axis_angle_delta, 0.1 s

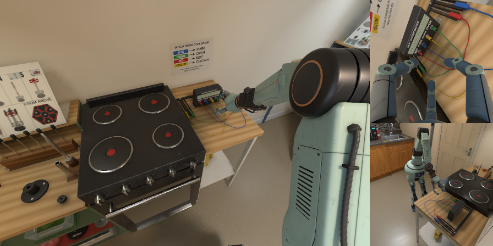R 659 -55 138, 71 21 -68, -65 -20 -74, 61, tips 0 -38 147, 33 19 146, -33 19 146. Base. Camera 52 203 668, 68 -6 -73, -9 -100 0

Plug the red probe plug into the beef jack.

done
